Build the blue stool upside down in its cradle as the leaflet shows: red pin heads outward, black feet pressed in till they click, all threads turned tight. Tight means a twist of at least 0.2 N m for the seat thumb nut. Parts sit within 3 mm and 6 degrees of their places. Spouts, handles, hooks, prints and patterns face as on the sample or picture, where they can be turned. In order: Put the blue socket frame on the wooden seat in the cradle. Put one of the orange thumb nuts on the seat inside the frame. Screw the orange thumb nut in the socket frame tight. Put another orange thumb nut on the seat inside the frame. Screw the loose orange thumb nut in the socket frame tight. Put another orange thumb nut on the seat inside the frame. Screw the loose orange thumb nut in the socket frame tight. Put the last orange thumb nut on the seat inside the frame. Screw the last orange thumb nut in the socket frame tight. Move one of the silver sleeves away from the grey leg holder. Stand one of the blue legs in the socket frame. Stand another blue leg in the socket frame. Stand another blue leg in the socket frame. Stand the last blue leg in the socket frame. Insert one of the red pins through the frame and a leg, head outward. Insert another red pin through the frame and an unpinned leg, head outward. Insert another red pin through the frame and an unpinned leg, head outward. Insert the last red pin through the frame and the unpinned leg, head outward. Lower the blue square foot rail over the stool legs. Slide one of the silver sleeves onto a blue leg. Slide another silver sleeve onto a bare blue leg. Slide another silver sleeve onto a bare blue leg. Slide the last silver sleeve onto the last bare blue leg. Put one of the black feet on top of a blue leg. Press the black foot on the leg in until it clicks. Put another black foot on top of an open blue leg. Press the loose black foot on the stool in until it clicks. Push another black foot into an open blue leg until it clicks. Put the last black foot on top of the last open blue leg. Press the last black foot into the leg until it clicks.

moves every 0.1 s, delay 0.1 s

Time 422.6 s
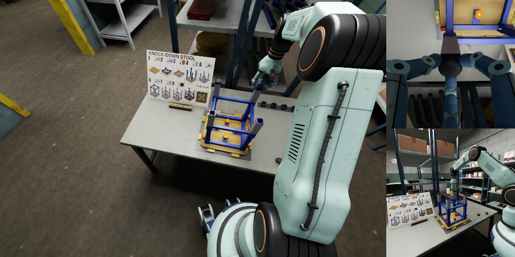C557 R582618391499600498426500567026t500478646i518510646m482511645e561533311

R500508500
R500508500
Rt501518491i477488487
R500508500t501519491m523487487
Rt501519491i476488486m523487486
Rt501519491i476487486m524486486
R500510500
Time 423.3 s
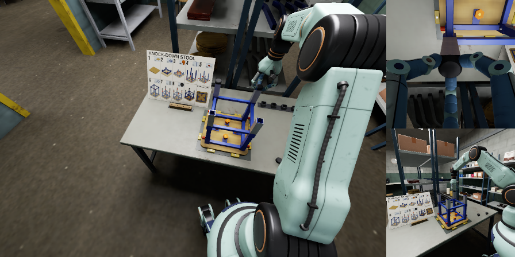C557 R582618391499600499426500567026t500478646i518510645m482511645e561533311

R500512500
hold
Rt500520490i476486486m525486485
hold
Rm525485484
Rt500521490i475486485
R500514501m526485484
R500515501
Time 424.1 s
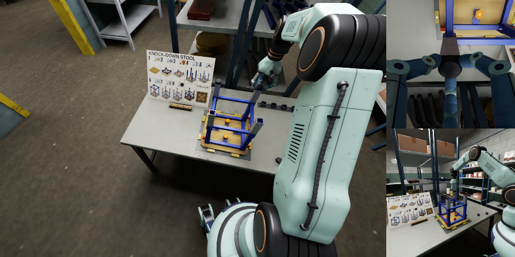C557 R582619391499600499426500567026t500478646i517510644m482510645e562533312

R501515500t500522489i474485484m526485483
Rm527484482
Rt500523488
Ri473484483m528483482
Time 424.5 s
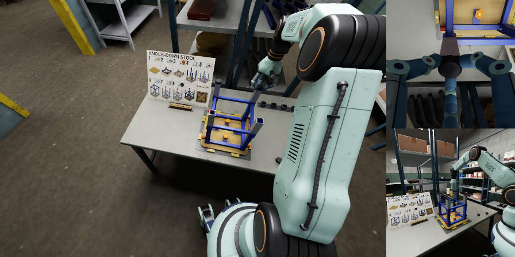C556 R582619391499600499426500567026t500478645i518510644m482511645e562533312

Ri472484483m529483481
R500516501t500524487i471484482m529483480
R500518501
Rt500525487
R501518500t500526486i470483480m531482478
Rt500527485i469482479m532481477
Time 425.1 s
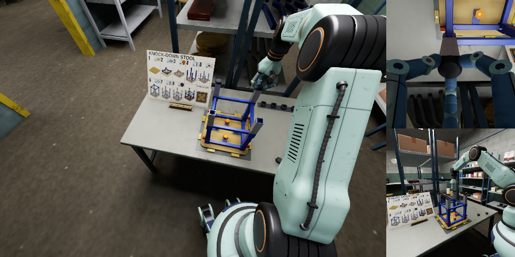C556 R582619391499600499426500567025t500478645i518510643m483511645e562533312

hold
Ri468482479m532481476
R500519501t500528484i468482478
R500521501
Ri467482478m533480475
hold
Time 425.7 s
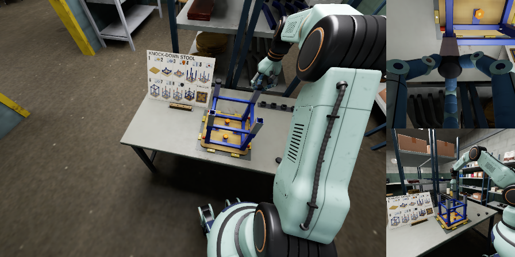C556 R582619392499600499426500567025t500479645i518510642m483511644e562533312

R500521501t500530483i466481476m535479473
hold
Rt500530482m535479472
R500516500t500516493i481489491m520488489
R500506500t500499500i499500500m501500500
R500501500500500500500t500498500i501501500m499501500
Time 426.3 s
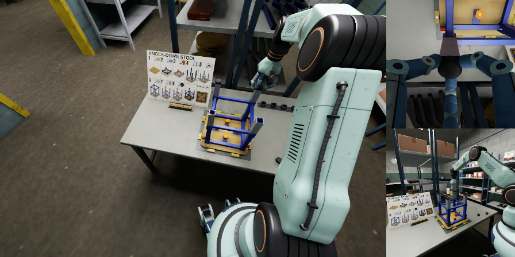C557 R582619391499600499426500567027t500478645i518510643m482511645e561533311

R500501500t500496500i502501500m497502500
R500501500t500494501i504503501m493503501
Rt500493501i507504502m492504501
R500496501m493503501
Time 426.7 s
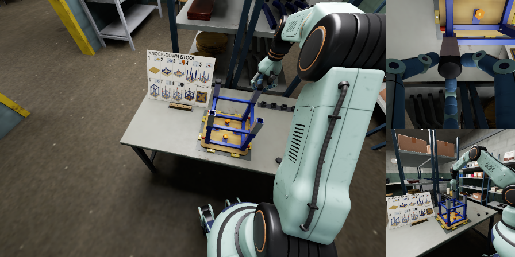C557 R582619391499600499426500567039t500471646i523513644m476514645e561533311

R500489500i504502502m496502501
R500484500501500499500
R501485501i501501501
R500489501
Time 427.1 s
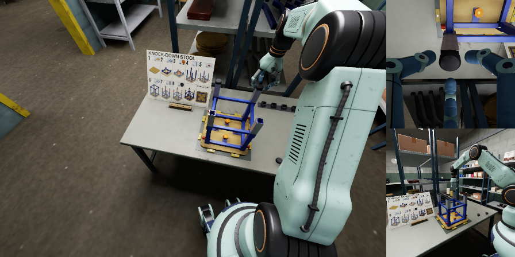C557 R582613391500600500426500567047t500469646i527515646m472516646e561531309

hold
R500500500
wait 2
Rt500504500i496498500m504498500
hold
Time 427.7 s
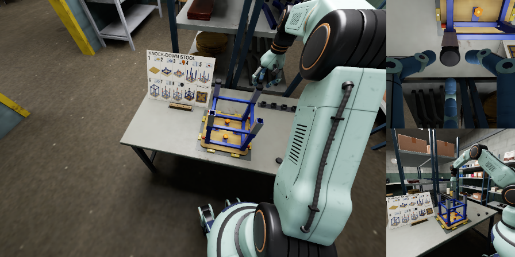C557 R582612391500600500426500567047t500469646i527516646m472516646e561531309

Ri496498500m504498500
Rt500504500i496498500m504498500
Ri496498500m504498500
Rt500504500i496498500m504498500
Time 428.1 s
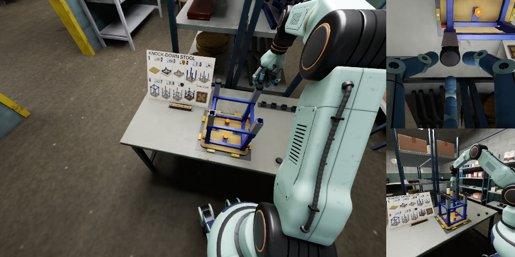C557 R582612391500600500426500567036t500474646i522513646m477513646e561531309

Rt500504500i496497500m504498500
Ri496497500m504498500
Rt500504500i496497500m504498500
Rt500504500i496498500m504497500
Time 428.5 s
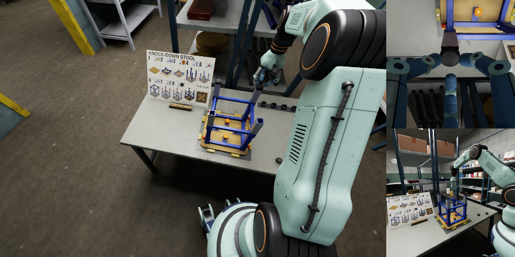C557 R582612391500600500426500567026t500478646i518510647m482511646e561531309

Ri496498500m504497500
Rt500504500i496498500m504497500
Rt500504500i496498500m504498500
Ri496498500m504498500
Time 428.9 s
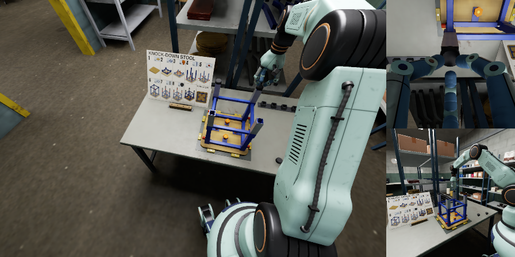C557 R582612391500600500426500567016t500483646i513508647m486508647e561531309

Rt500504501i496497500m504498500
Rt500504501i496497500m504497500
Rt500504500i495497500m504497500
Rt500506500i495498500m504497500
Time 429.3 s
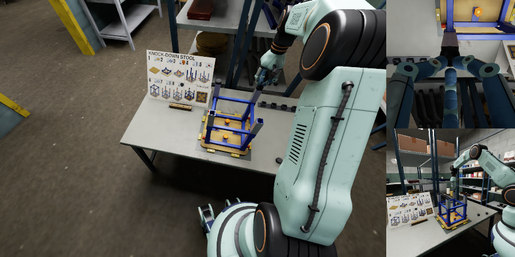C557 R582612391500600500426500567006t500488647i509505647m491505647e561531309

Rt500506500i495498500m505498500
Rt500505500m504498500
Rt500505497i493496496m507497496
Rt500505497i492495496m507496496
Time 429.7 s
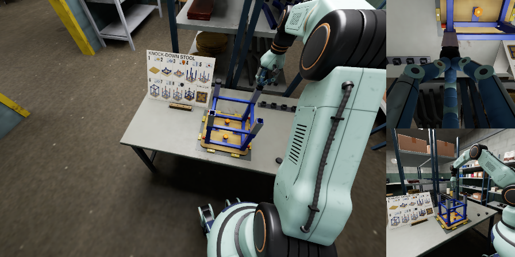C557 R582612391500600500426500567000t500492647i506504648m493504647e561531309

Rt500505497m507496496
Ri493496496
R500502500
R500506500
R500508500
R500509500t500505498
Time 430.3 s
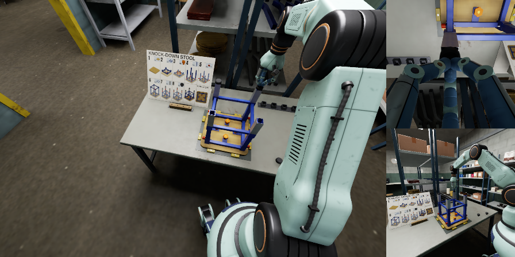C557 R582614391500600500426500567000t500492647i506503648m493503647e561531309

R500508499
R500508500t500510495i487493492m513493492
Rt500523486i472484478m528485478
Rt500533475i462478460m538479460
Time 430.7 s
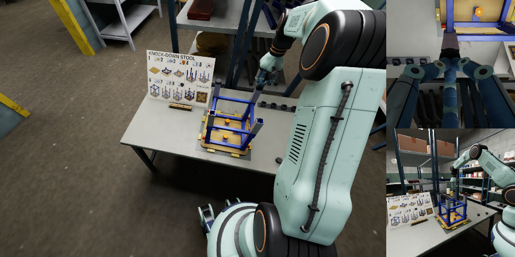C557 R582614391500600501426500567000t500493647i505503647m494503647e561531310

Rt500533474i461478458m539478458
R501509500
R501510500m538479459
R501511500
hold
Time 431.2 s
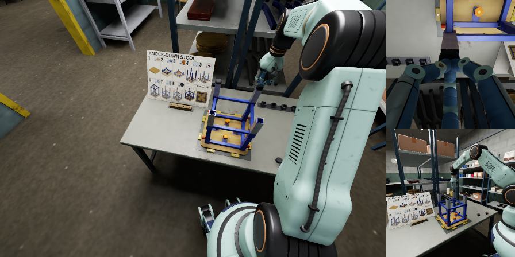C557 R582614391500600501426500567000t500494646i504503646m495502646e561531310

hold
R500512501
R500514501
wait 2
Ri462478459
hold
R501511500t500531476i463478460m538479461
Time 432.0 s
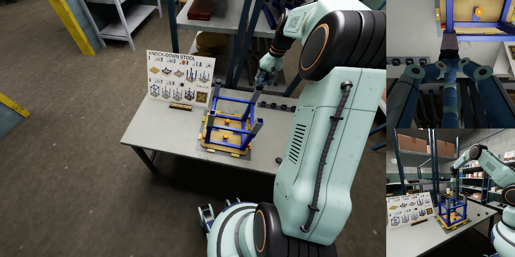C556 R582614391500600501426499567000t500495646i504503646m495502646e561531310

R501502500t500519485i474484475m527485475
R503492498t500494497i500500494m501500494
R514490485500501500500t500481500i521511500m480512500
R526495471500503500500t500478501i522513501m478514501
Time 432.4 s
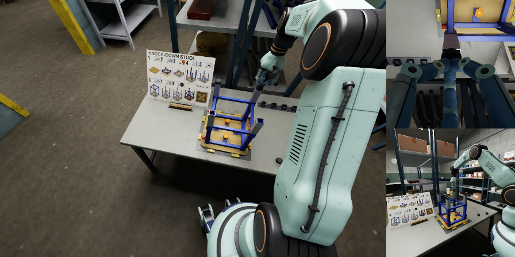C557 R584612388500600500426500568004t500488644i508504643m492504643e561529307

R532506463500503500500t500480502m481512503
R533515463500503500500t500490501
R532520464500503500500
R531523463499503499500
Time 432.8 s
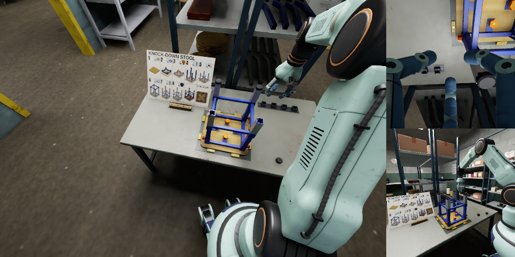C557 R598617372499600500430499571046t500469646i527515646m473515646e565523299

R530525464499503499500
R530527465499504500500
R528528466500504500500
R527530466500503499500
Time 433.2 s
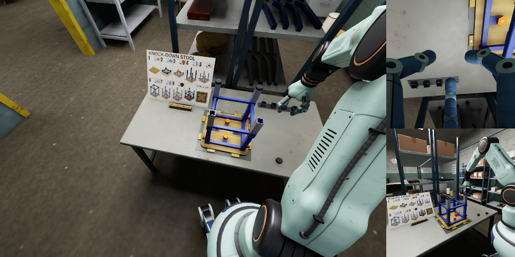C557 R611629357499600500433499575047t500468646i527515646m473516646e570522295

R525532468499503499500
R524535469499503500500
R524537469500503500500
R523536470500503499500
